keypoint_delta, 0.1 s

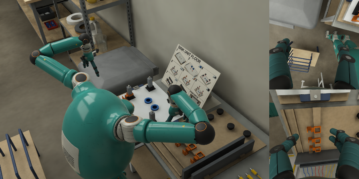R 129 1145 1066, 7 100 4, 87 -8 48, 85, tips 0 -52 146, 12 51 147, -12 50 147. L -389 1082 1539, 0 100 0, 63 0 -78, 126, tips 0 75 145, 12 -74 147, -12 -74 147. Base. Camera 2158, -6 64 77, 100 9 0

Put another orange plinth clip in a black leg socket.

R516539480497500496505500500t500500500i500500500m500500500 L500500500501500501501500501 B500500500
